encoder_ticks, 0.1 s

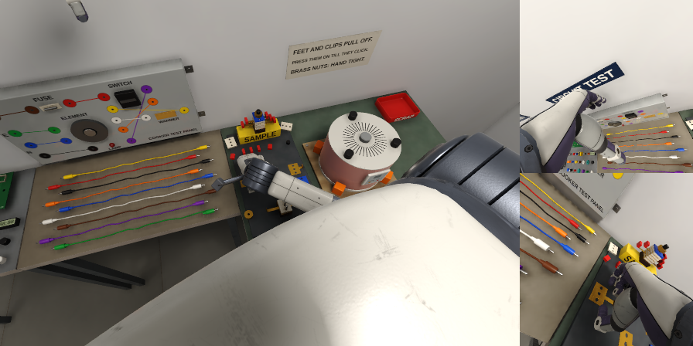R joints -5 23 -25 108 -10 -69 53, 446 -218 810, 0 -1 -100, 95 -32 0, 26, tips 16 19 107, 17 75 107, 6 44 74, -10 40 66, -21 40 59. L joints 99 7 -69 76 59 -98 61, 624 -35 1322, 0 0 -100, -100 0 0, 96, tips 15 12 123, 21 -106 124, 4 -106 125, -13 -107 122, -28 -104 102. Torso joints 827. Base. Head -34 60. Camera 106 -37 1521, 41 -28 -87, -56 -83 0
1989,2309,1764,3272,1929,1268,2646,26,16,19,107,17,75,107,6,44,74,-10,40,66,-21,40,59,3178,2132,1259,2909,2719,936,2743,96,15,12,123,21,-106,124,4,-106,125,-13,-107,122,-28,-104,102,827,0,0,2048,1661,2734

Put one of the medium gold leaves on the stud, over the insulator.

1994,2303,1762,3257,1925,1279,2648,26,16,19,107,17,75,107,6,44,74,-10,40,66,-21,40,59,3178,2132,1259,2910,2719,935,2744,96,15,12,123,21,-106,124,4,-106,125,-13,-107,122,-28,-104,102,827,0,0,2048,1659,2733
